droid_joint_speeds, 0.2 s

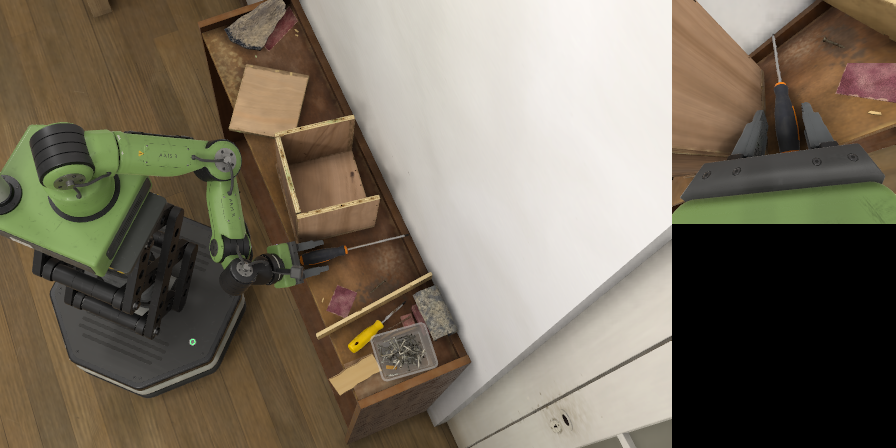R joints 48 117 -62 97 32 -101 -66, 133 -489 29, 64 -57 -51, -76 -55 -35, 49. Torso joints 266. Camera -420 -704 1834, 33 11 -94, 38 -93 3

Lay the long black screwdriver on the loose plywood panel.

[-0.01, 0.01, 0.01, -0.01, 0.00, 0.02, 0.00, 0.48, 0.000]
